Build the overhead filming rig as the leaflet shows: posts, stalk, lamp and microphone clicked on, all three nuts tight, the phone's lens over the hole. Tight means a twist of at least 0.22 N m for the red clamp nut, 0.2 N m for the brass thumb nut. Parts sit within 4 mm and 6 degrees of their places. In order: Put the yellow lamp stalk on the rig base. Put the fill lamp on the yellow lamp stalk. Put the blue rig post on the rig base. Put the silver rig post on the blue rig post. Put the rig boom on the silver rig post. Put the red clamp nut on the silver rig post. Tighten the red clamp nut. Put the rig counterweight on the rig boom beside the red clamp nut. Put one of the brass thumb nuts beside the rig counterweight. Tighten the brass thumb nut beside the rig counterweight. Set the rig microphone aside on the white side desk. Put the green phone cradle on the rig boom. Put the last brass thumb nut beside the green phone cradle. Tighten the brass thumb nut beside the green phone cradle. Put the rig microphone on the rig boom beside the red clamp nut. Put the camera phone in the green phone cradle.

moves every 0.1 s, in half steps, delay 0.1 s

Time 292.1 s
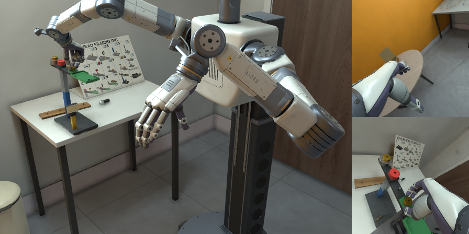C526 R385634645500600500516500599029t514524624i525568625m506569626r491540561l478541555e443554579 L490602434500600500585500553096t515512623i521394624m504394625r487393622l472396602e576603435

R498498501500378500500t501505500i499495500m500494500r499500505l500498504
R501498502500380500500i500495500
R499500498501402502500t500501500i500495500m500494500
R499502498501446502500t499499500i500495500m500494500r500501501
R497502499501486502500i500497500m500494500
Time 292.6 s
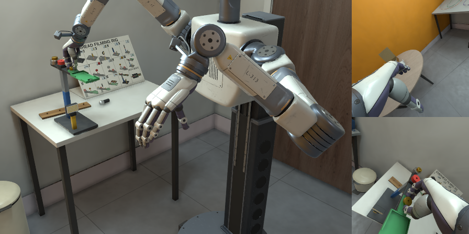C526 R385634645500600500430500571022t516526625i524564625m506563626r490540566l478539560e454531596 L490602434500600500585500553096t515512623i521394624m504394625r487393622l472396602e576603435

R499500498500504500500i500501500m500494500
R499500498500524500500t500505499i500498499m500498499
R502500499500562500500t501512497i499495498m500496497r500500498l501501498
R502500499500594500500t502518496i499491498m499492496r500500497
R499500498500610500500t502513497i499494499m499494497l501501497
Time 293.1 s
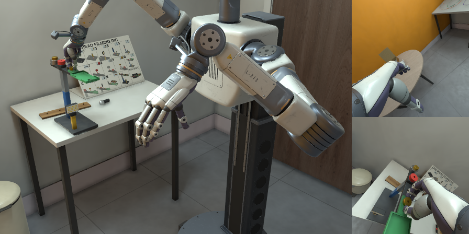C526 R385634646500600500450500587019t515526624i524562625m507560626r490540565l479539559e453533591 L490602435500600500585500553096t515512623i521394624m504394625r487393622l472396602e576603435

R499500498500614500500t502513497m499493497r500500497
R500500500500616500500t503514496i498493497r500500497l500500498
R500500500500616500500t503516496i498491497m500491496l500500498
R498500501498614501500t503517495r500500497l500500498
R498500501498614501500l500501498
